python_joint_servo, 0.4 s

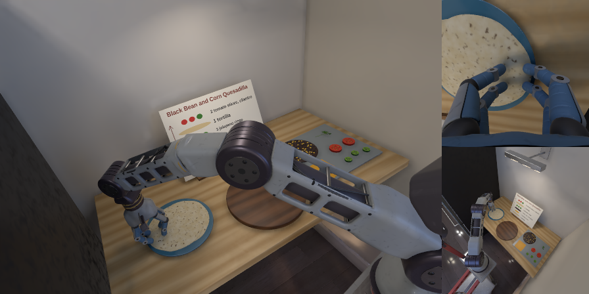R joints -38 55 59 -5 72 -43, 868 417 27, -2 -11 -99, 13 98 -12, 28, tips 18 -23 147, 18 21 146, -18 20 146, -18 -23 147. Torso joints 375. Camera 261 474 698, 71 -42 -57, -58 -80 -14
arm.servo_j([-0.656, 0.953, 1.024, -0.085, 1.249, -0.748])
arm.gripper.move(0.028)
arm.move_thumb(0.018, -0.023, 0.147)
arm.move_index(0.018, 0.021, 0.146)
arm.move_middle(-0.018, 0.020, 0.146)
arm.move_ring(-0.018, -0.023, 0.147)
torso.move(0.375)

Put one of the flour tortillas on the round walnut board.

arm.servo_j([-0.651, 0.945, 1.049, -0.033, 1.182, -0.770])
arm.gripper.move(0.033)
arm.move_index(0.018, 0.026, 0.148)
arm.move_middle(-0.018, 0.027, 0.148)
